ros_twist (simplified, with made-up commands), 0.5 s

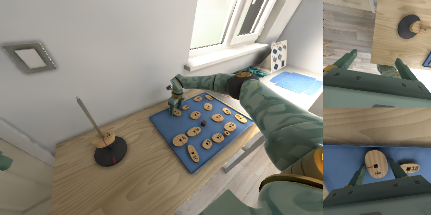R 612 -367 22, 0 0 -100, 33 -94 0, 67. L 414 256 298, 0 0 -100, 0 -100 0, 110. Base. Head -28 42. Camera 193 -39 520, 66 -35 -67, -47 -88 0

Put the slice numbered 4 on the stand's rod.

right_twist: {linear: {x: -0.001, y: -0.001, z: -0.006}, angular: {x: -0.01, y: 0.01, z: 0.00}}
right_gripper: {position: 0.056}
left_twist: {linear: {x: 0.000, y: 0.000, z: 0.000}, angular: {x: 0.00, y: 0.00, z: 0.00}}
left_gripper: {position: 0.110}
cmd_vel: {linear: {x: 0.000, y: 0.000}, angular: {z: 0.000}}
head: {pan: 0.00, tilt: 0.00}
